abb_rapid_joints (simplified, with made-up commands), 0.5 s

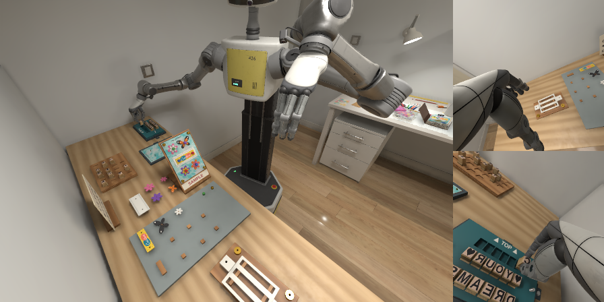R joints -26 48 29 108 51 -62 7, 354 -700 72, -1 0 -100, 95 -31 -1, 4, tips 16 36 134, 17 64 135, 7 49 67, -11 47 60. L joints 55 71 -15 121 73 -103 50, 593 355 474, 0 0 -100, -100 0 0, 104, tips 9 10 133, 25 -112 135, 7 -113 135, -11 -113 131. Torso joints 796. Base. Camera 1015 451 712, -65 -43 -63, -52 85 -4
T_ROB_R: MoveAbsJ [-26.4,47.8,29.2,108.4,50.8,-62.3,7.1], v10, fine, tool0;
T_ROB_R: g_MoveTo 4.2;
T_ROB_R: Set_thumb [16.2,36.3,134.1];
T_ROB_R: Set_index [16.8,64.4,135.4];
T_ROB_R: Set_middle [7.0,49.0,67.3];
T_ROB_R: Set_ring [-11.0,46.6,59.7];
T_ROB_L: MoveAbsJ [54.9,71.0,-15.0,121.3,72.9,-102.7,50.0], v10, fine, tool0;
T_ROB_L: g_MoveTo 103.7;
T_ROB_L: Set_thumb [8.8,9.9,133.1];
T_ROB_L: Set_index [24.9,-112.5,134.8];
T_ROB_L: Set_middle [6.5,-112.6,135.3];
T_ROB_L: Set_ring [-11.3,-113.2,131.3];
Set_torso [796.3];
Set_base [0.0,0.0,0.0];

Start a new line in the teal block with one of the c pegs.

T_ROB_R: MoveAbsJ [-26.2,47.2,28.4,107.8,50.0,-61.5,6.7], v20, fine, tool0;
T_ROB_R: g_MoveTo 0.0;
T_ROB_R: Set_thumb [17.2,48.0,130.5];
T_ROB_R: Set_index [18.3,52.6,131.6];
T_ROB_R: Set_middle [7.0,49.0,67.2];
T_ROB_R: Set_ring [-10.9,45.8,60.3];
T_ROB_L: MoveAbsJ [54.9,71.0,-15.0,121.4,73.0,-102.7,50.1], v10, fine, tool0;
